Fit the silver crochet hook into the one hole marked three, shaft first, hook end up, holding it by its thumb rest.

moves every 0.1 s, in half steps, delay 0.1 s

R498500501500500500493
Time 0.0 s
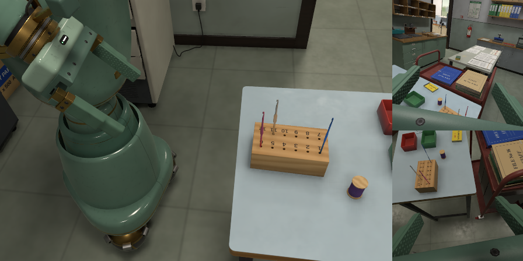C549 R473587339567573491493494400110e371572325 L528553425533507406406509468110e519598530

R505500506501500502500 L498498501
R518504513502502504482 L498498501
R529508521504504507500
R535510525504508507500e644600456
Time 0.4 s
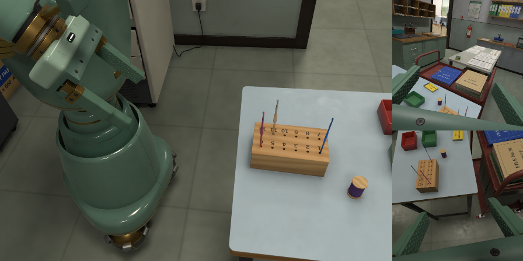C549 R476588341566575491492495400090e376574322 L528553425533507406406509468110e519598530

R543512527504508507487e648584473
R554512540504508512500
R564516550506510515486
R574520556506514515500
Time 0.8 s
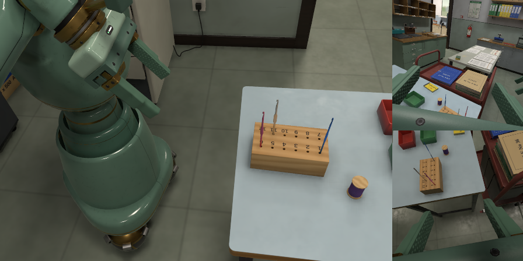C549 R486591348559580491486498401064e405590316 L528553425533507406406509467110e519598530

R579524558506514517487
R580528560506514517500
R582532559506514517487
R581534557508516516500
